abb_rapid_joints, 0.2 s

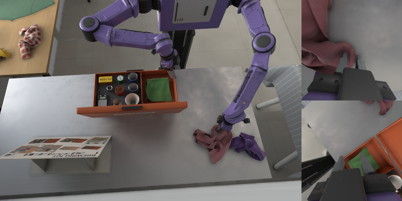R joints 86 63 91 141 -77 -80 38, 362 -99 193, 17 35 -92, 90 -44 0, 50. L joints 86 13 58 50 -50 -74 -57, 624 145 13, 0 0 -100, -94 35 0, 29. Torso joints 837. Base. Camera 918 -257 1111, -40 2 -92, 7 100 -1
T_ROB_R: MoveAbsJ [85.7,63.1,90.6,140.7,-76.8,-79.6,37.7], vmax, fine, tool0;
T_ROB_R: g_MoveTo 50.2;
T_ROB_L: MoveAbsJ [85.8,13.0,58.3,49.5,-49.8,-73.9,-56.9], vmax, fine, tool0;
T_ROB_L: g_MoveTo 28.9;
Set_torso [836.6];
Set_base [0.0,0.0,0.0];

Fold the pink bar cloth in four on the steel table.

T_ROB_R: MoveAbsJ [85.8,63.0,90.6,140.6,-76.8,-79.7,37.7], vmax, fine, tool0;
T_ROB_L: MoveAbsJ [85.6,13.4,58.0,50.3,-50.2,-73.2,-56.8], vmax, fine, tool0;
T_ROB_L: g_MoveTo 22.9;
Set_base [0.2,0.0,0.0];
